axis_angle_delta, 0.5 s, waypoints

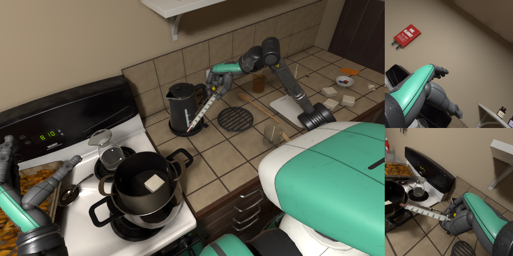R 513 -50 336, 10 36 -93, 88 41 25, 10, tips 16 28 124, 15 62 125, 6 45 62, -10 43 56, -22 42 51. L 371 416 497, 75 -64 17, -53 -73 -43, 96, tips 15 12 123, 21 -106 124, 4 -106 125, -13 -107 122, -28 -104 102. Camera -6 273 794, 65 -28 -71, -49 -87 -10

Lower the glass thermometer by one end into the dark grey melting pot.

right position: -0.4 12.9 0.6; rotation: -0.30 -0.70 0.65 11.6; gripper: 0.0; thumb: 0.6 3.2 -1.3; index: 0.6 -3.2 -1.6; middle: 0.0 0.0 0.0; ring: 0.0 0.0 0.0; little: 0.0 0.1 0.0
left position: 0.0 0.0 0.0
